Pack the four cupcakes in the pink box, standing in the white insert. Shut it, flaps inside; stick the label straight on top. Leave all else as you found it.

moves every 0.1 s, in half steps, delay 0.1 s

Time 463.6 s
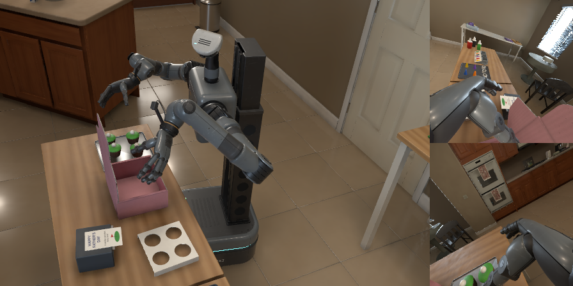C537 R398745638492548413401507513096t517487622i529606624m506607625r482607621e448764752 L448719504422559478463485591096t517513622i529394623m506393625r482393621e547737526

hold
R500498500 L500498500
R500492500e500492500 L500492500e500492500
R500482500e500482500 L500482500e500482500
R500474500e502474501 L500474500e500474500
R500468500e502468501 L500468500e500468500
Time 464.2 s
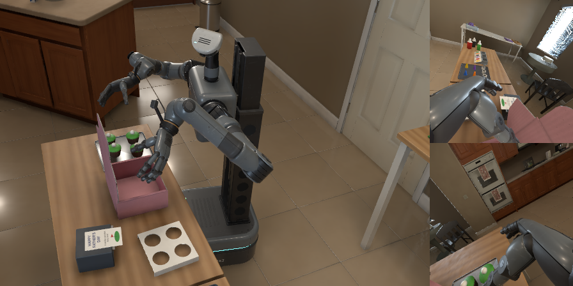C537 R398742638492548413401507513096t517487622i529606624m506607625r482607621e447760752 L448717504422559478463484591096t517513622i529394623m506393625r482393621e547734525

R500462500e502460501 L500462500e502460501
R500454500e500456500 L502454501e500454500
R502448501e496452500 L502448501e498452499
R502448501e494454499 L500448500e495454497
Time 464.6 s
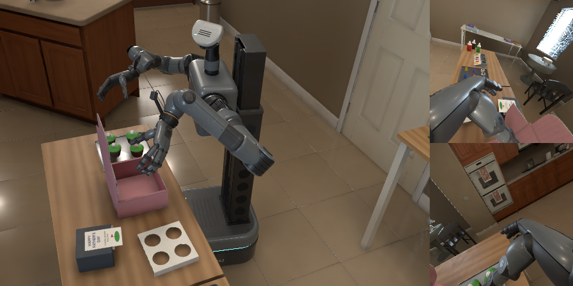C537 R398733638492548413401507513096t517487622i529606624m506607625r482607621e447751752 L448707504422559478463484591096t517513622i529394623m506393625r482393621e547724525

R500454500e496458498 L500454500e496458498
R498460499e500460500 L500458500e500460500
R500460500e500460500 L500460500e500460500
R502462501e502460501 L500462500e500460500
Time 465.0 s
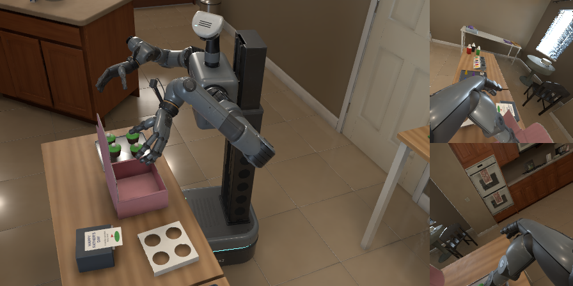C537 R398723638492548413401507513096t517487622i529606624m506607625r482607621e446742751 L448697504422559478463484591096t517513622i529394623m506393625r482393621e547715525

R500460500e500460500 L500460500e500460500
R500460500e500460500 L500460500e500460500
R500462500e502462501 L499462502e500462500
R500460500e500460500 L499460502e500460500
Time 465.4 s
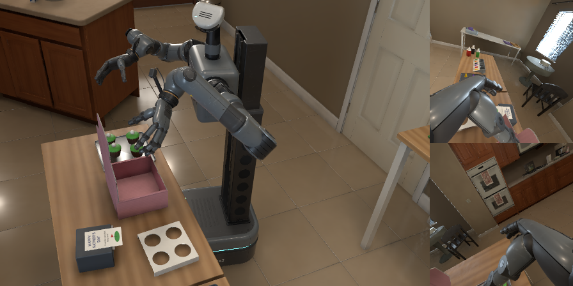C537 R398714638492548413401507513096t517487622i529606624m506607625r482607621e447733751 L448688504422559478463484591096t517513622i529394623m506393625r482393621e547706525

R500460500e500460500 L500460500e502458501
R500462500e502462501 L500462500e502462501
R500458500e500458500 L500458500e500460500
R500456500e500456500 L500456500e500458500
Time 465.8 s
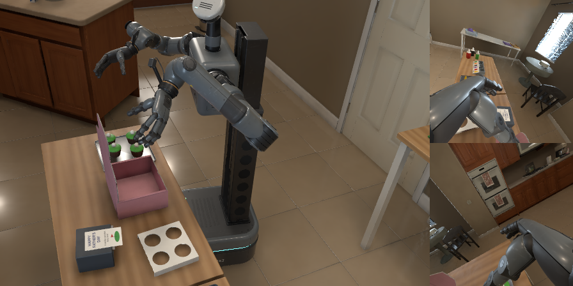C537 R398705638492548413401507513096t517487622i529606624m506607625r482607621e447724751 L448679504422559478463484591096t517513622i529394623m506393625r482393621e547697525

R500456500e500458500 L500456500e500456500
R500456500e500458500 L502456501e500456500
R500458500e500458500 L502458501e500458500
R500458500e500458500 L500458500e500458500
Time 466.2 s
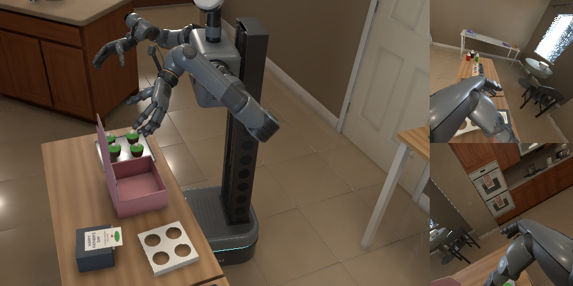C537 R398695638492548413401507513096t517487622i529606624m506607625r482607621e446714751 L448670504422559478463484591096t517513622i529394623m506393625r482393621e547688525

R500458500e502458501 L500458500e500458500
R500458500e502456501 L500458500e500456500
R502458501e502456501 L500458500e502456501
R502460501e502458501 L500460500e502458501
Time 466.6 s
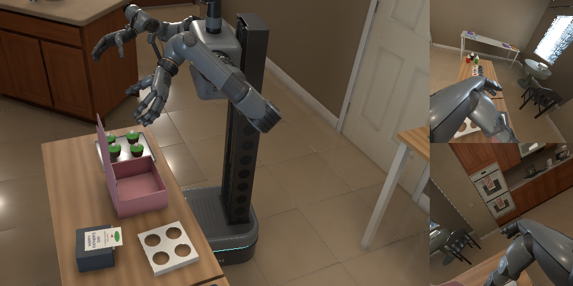C537 R398686638492548413401507513096t517487622i529606624m506607625r482607621e447705751 L448660504422559478463484591096t517513622i529394623m506393625r482393621e547678525

R500456500e500458500 L500456500e500458500
R500454500e498456499 L500454500e498456499
R500458500e500458500 L500456500e500458500
R500466500e504462502 L500464500e502462501
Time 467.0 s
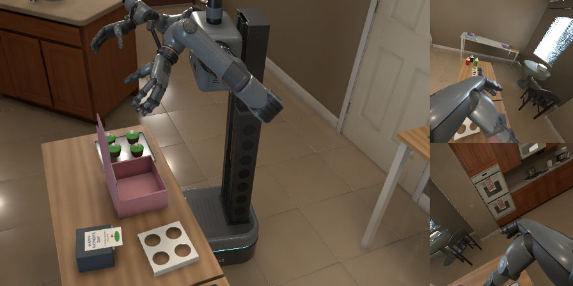C537 R398676638492548413401507514096t517487622i529606624m506607625r482607621e447695751 L448651504422559478463484591096t517513622i529394623m506393625r482393621e547669525

R500472500e508466502 L500472500e505466503
R500480500e506476501 L500482500e505476503
R500488500e502486501 L500490500e502488501
L500496500
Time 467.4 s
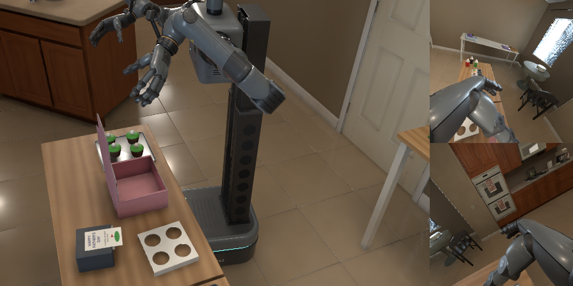C537 R398671638492548413401507513096t517487622i529606624m506607625r482607621e448690752 L448646504422559478463485591096t517513622i529394623m506393625r482393621e548663526

hold
hold
hold
hold
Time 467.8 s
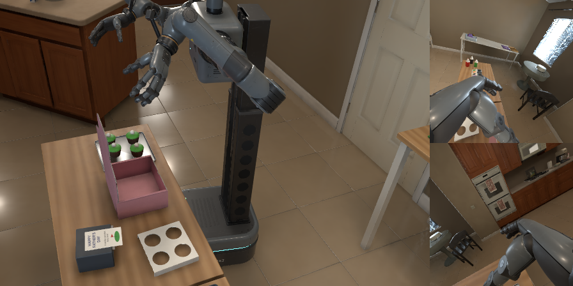C537 R398671638492548413401507513096t517487622i529606624m506607625r482607621e448690752 L448645504422559478463484591096t517513622i529394623m506393625r482393621e547663525

B496500503
B487500509
B476500518
B465499526
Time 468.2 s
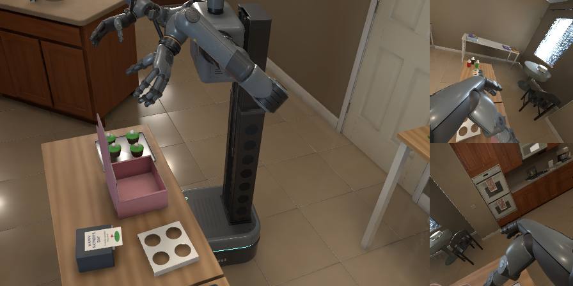C537 R402671636494548412401508511096t517487622i529606623m506607625r482607621e451690751 L455646504423559476460485591096t517513622i529394623m506393625r482393621e555663527

L517494502 B456499533
L515496501 B448498537
R506498501 B443498540
B437497543
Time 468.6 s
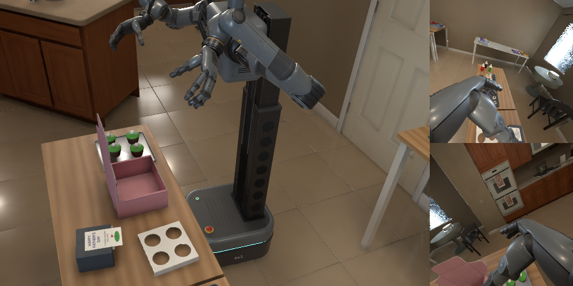C537 R426671628503548412400507500096t517487622i529606623m506607625r482607621e460690749 L495645503426559468451484585096t517513622i529394623m506393625r482393621e590663538

B434497545
R504496502 B434497545
B436497543
B438497542
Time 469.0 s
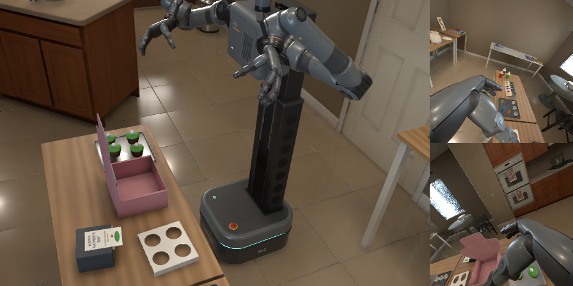C537 R458670624516548414401507486096t517487622i529606623m506607625r482607621e474690747 L543645510431559458439484578096t517513622i529394623m506393625r482393621e632663557

B443498539
R495502502 B449498534
B457499529
B467499523
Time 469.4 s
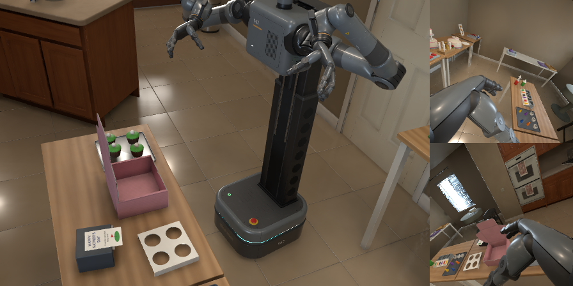C537 R483670624525548416403507475096t517487622i529606623m506607625r482607621e486690748 L580645520436559450431484571096t517513622i529394623m506393625r482393621e664664576

B478499515
R490504497 L487502494 B488499508
B498500504
B507500511
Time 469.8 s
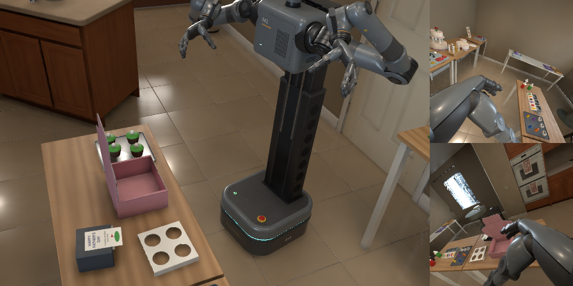C537 R490670624527548417404507472096t517487622i529606623m506607625r482607621e489690749 L590645523438559449429484569096t517513622i529394623m506393625r482393621e672663582

B515500525
R498500495 L499502497 B522500540
B529501552
R501502494 L503502495 B535502562
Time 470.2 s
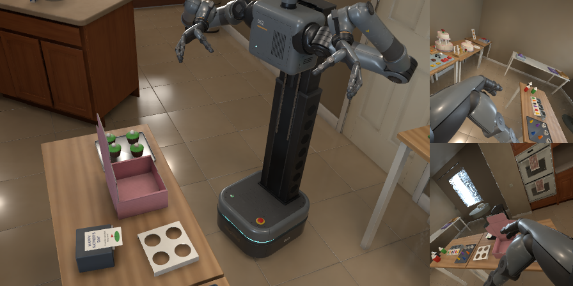C537 R488670609536548420407507463096t517487622i529606623m506607625r482607621e475690732 L598645518443559443422485561096t517513622i529394623m506393625r482393621e673663584

B539502569
B542503573
R501500498 B545503577
R503498499 B546504579
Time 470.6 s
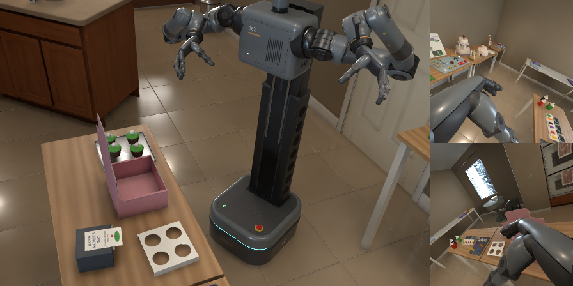C537 R492671576552548429417507444096t517487622i529606623m506607625r482607621e453690694 L618645510456559432411485543096t517513622i529394623m506393625r482393621e678663592

L503502499 B546504578
B544504575
B542503568
B537503560
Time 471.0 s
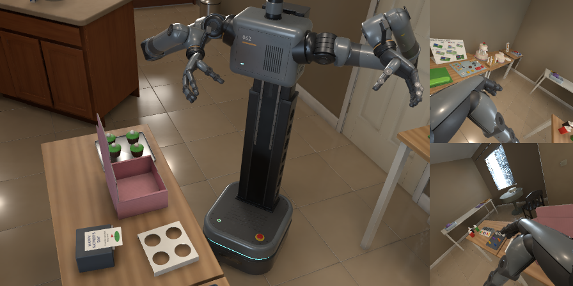C537 R504671542567548443432507427096t517487622i529606623m506607625r482607621e439690649 L642645507473559424404484522096t517513622i529394623m506393625r482393621e682664601

B532502552
L501498503 B525502541
R500498504 L501498503 B519501528
B511501517
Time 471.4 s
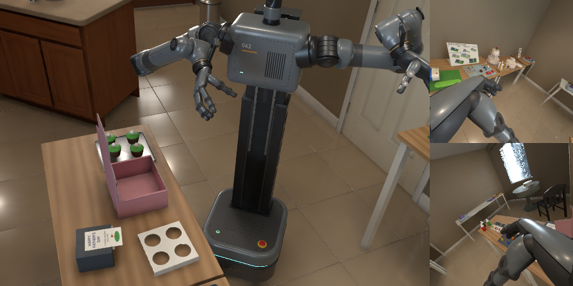C537 R514671523574548452443507418096t517487622i529606623m506607625r482607621e436690621 L656645507483559421402484509096t517513622i529394623m506393625r482393621e682663606

R497498505 L496498503 B505501506
R496498507 B503501494
B505501482
B509501470
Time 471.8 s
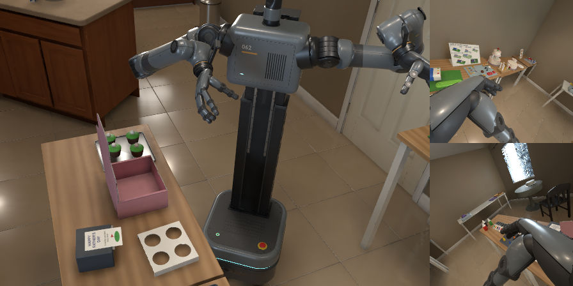C537 R513670523573548451442507419096t517487622i529606623m506607625r482607621e435689620 L654645505483559421402484510096t517513622i529394623m506393625r482393621e682663602

L496500494 B513501458
B516500447
R495502497 B519500438
L496500500 B521499430
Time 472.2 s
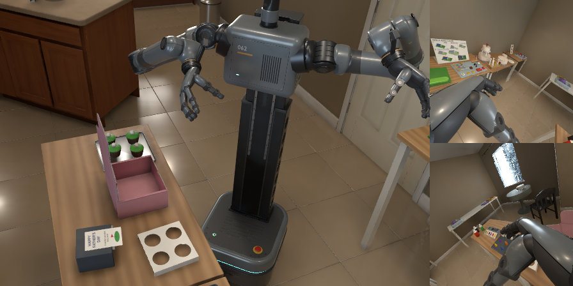C537 R495671524566548442431507428096t517487622i529606623m506607625r482607621e432689632 L633645486472559424404484523096t517513622i529394623m506393625r482393621e674663579

B523499424
B524499419
B526499416
B526498414
